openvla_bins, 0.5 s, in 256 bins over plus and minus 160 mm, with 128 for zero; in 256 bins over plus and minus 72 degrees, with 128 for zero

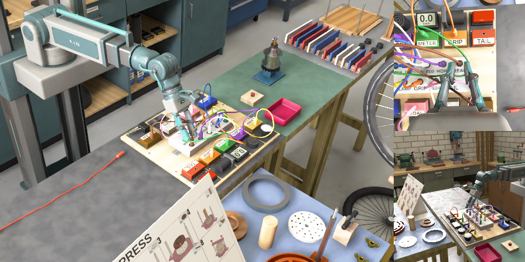R -25 8 1376, 34 89 30, -66 45 -59, 20. Camera 960, 5 -77 -63

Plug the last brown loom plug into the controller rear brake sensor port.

108 75 108 139 135 134 53
